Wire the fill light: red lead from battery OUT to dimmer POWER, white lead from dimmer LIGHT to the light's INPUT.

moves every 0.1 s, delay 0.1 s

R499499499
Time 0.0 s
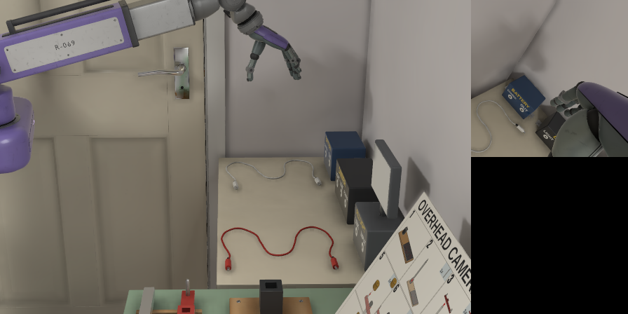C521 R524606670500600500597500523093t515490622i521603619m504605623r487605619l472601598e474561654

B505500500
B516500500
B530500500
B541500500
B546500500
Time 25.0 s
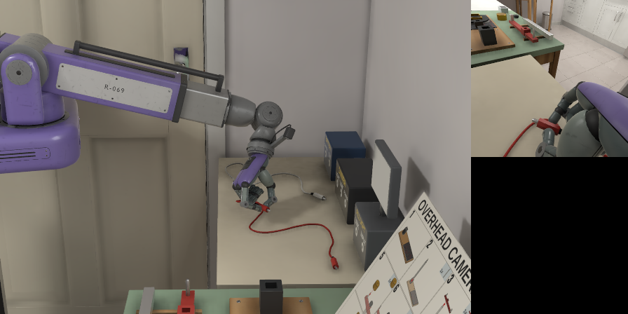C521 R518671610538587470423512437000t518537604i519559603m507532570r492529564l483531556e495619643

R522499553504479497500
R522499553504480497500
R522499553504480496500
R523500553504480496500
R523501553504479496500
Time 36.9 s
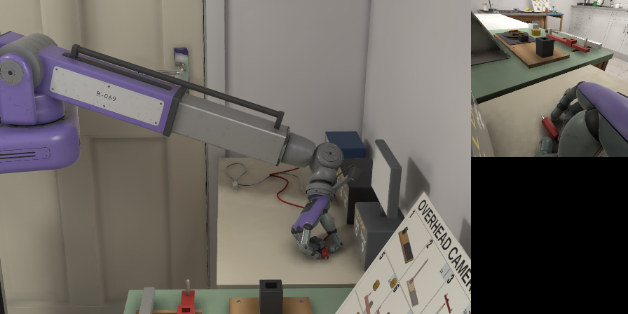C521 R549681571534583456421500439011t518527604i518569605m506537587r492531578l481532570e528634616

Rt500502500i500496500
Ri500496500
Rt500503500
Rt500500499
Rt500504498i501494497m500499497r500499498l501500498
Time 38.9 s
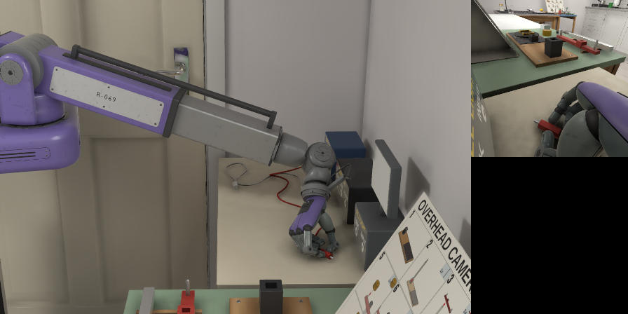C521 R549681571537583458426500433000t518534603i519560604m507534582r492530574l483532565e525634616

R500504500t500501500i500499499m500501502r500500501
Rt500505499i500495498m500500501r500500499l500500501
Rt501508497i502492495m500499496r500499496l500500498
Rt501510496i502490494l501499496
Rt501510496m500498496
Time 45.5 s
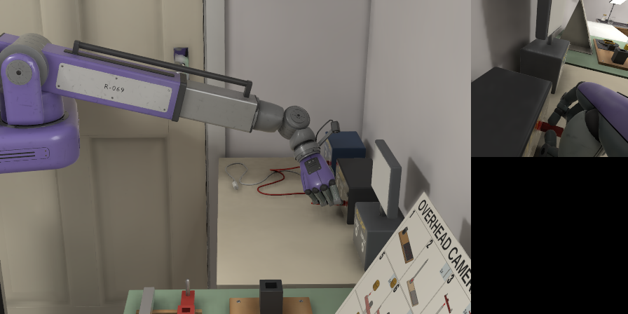C521 R562672618549587498497500400000t515537604i519557603m507532570r492529564l483531557e512624644

R501500499
R499500499
R497500499
hold
R498499499
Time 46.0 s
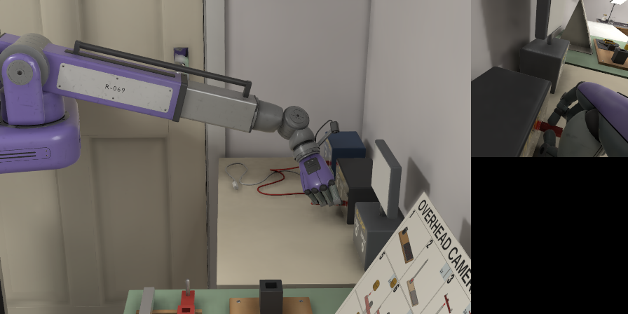C521 R562672618549587499497500400000t516537605i519557603m507532570r492529564l483531557e511624644

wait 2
Rt502512493i502489493r500500499
Rt499500500i499500500r500500499
Rt500499500i500501500r499500500
Rr499500500
Rt500499499i500501500r500500499
Rt500498499i500501500r500500499
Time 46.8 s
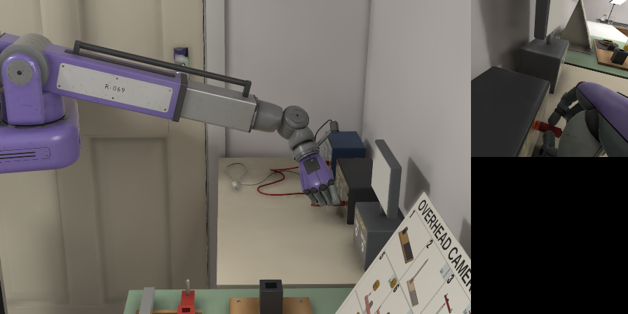C521 R562672618548587498497500400000t516536605i519559603m507532570r492529565l483531557e511623644

Rt500495500i499505501m500500501r501500500l500500501
Rt501491500i499510502m500501508r500500503l500500502
Rt501493500m500502509r499502509l500500509
Rt501497500i499505501m499503510l500500506
Rt501500499m499503509r499501506l500501509
Ri499499500m499502507r500501504
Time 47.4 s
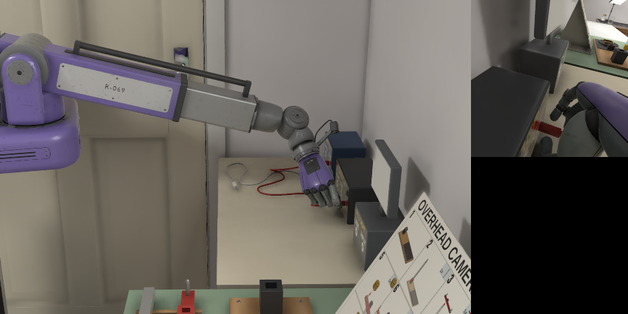C521 R562672618548587498497500400009t517527604i518568605m507534579r492530572l483531563e511623644

Ri500499500m500501503r500501503l500501506
Rm500501503r500501503l500501502
Rl500501502
Rl500501502
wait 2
R498495500
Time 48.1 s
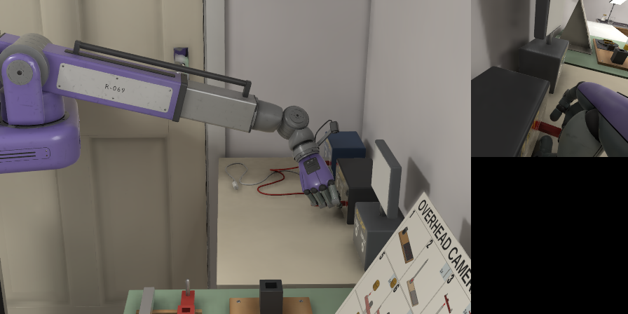C521 R562672618548587498497500400009t518528604i518568605m506536586r491531578l482532570e511623644

R496490500
R493484501
R491479503501501500500i500501500
R491481510500504500500
R493486518500509500500
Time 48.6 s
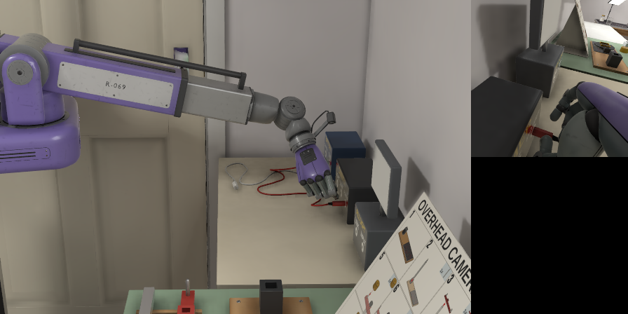C521 R559665619548587498496501400009t518528604i518568606m506536586r491531578l482532570e508619644

R495491529499514499500
R496494537499517498500
R497499544499519498500
R497504547499520499500
R497508543499520499500
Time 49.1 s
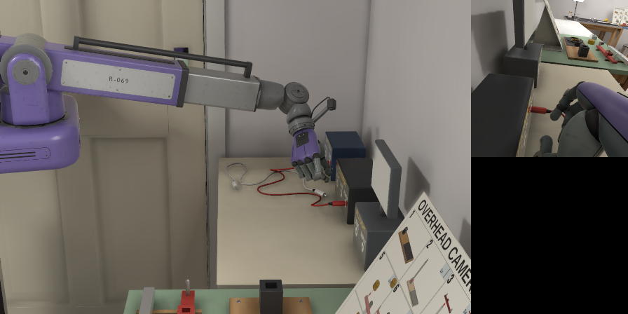C521 R556662635548586484470499405009t518528604i518569606m506536587r491531578l482532570e513616662

R497510539500520498500
R497512535500520498500
R498513533500519499500
R498512530500516499500
R498511524500513499500
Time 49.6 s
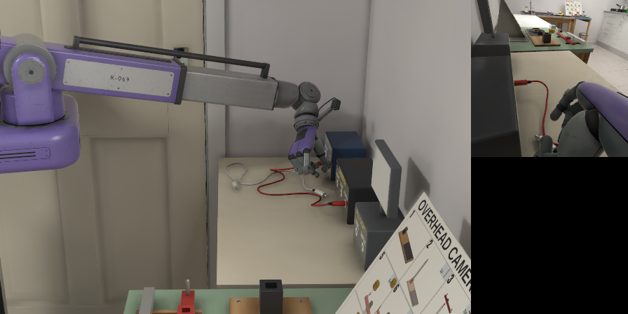C521 R555668654543584468440500420010t518528604i518569606m506536587r491531578l482532570e523622683

R499508517500509500500
R500505509500505500500
R499502504
R499500501
hold
